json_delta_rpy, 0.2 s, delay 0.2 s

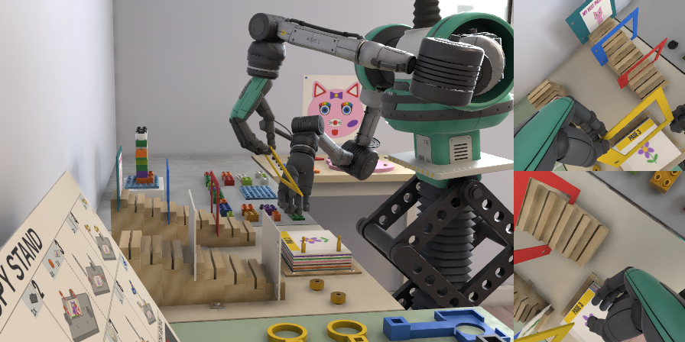R 373 72 102, 18 95 -27, 24 -31 -92, 15, tips 15 32 125, 21 62 126, 4 62 125, -13 62 122, -28 64 109. L 451 198 237, -48 -4 -87, -87 12 48, 0, tips 16 -40 124, 21 -54 126, 4 -52 124, -12 -49 122, -27 -51 109. Base. Camera 664 1334 391, -17 -97 -17, -99 17 1

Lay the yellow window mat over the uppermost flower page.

{"right": {"position": {"x": 8.3, "y": 0.6, "z": 19.7}, "rotation": {"roll": 2.9, "pitch": -7.1, "yaw": 1.1}}, "left": {"position": {"x": -0.7, "y": 6.2, "z": 1.7}, "rotation": {"roll": 0.3, "pitch": 1.1, "yaw": 0.1}}}
